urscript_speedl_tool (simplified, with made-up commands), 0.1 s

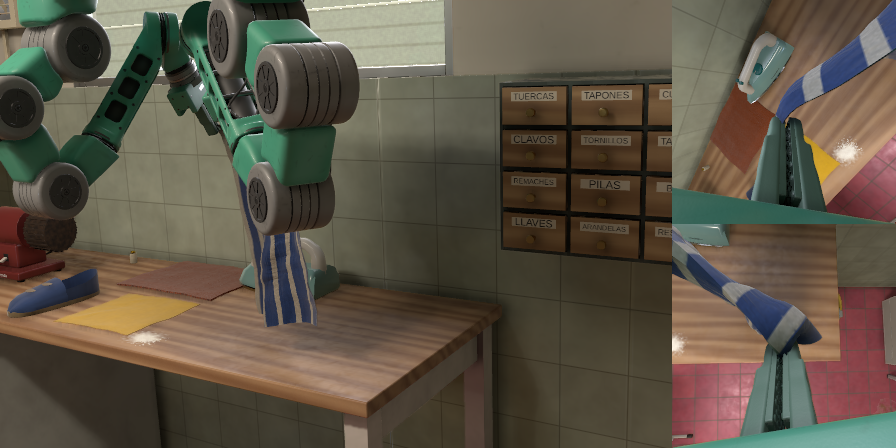R -135 161 1463, 31 86 39, 92 -17 -36, 3. L -260 152 1720, 32 86 39, -25 47 -85, 2. Base. Camera 579, -1 20 98, 100 5 0

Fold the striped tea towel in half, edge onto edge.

right: speedl(in_tool([0.000, 0.000, 0.000, 0.00, 0.00, 0.00]), a=5)
right: rq_move(254)
left: speedl(in_tool([0.000, 0.000, 0.000, 0.00, 0.00, 0.00]), a=5)
left: rq_move(255)
set_base([0.000, 0.000, 0.00])
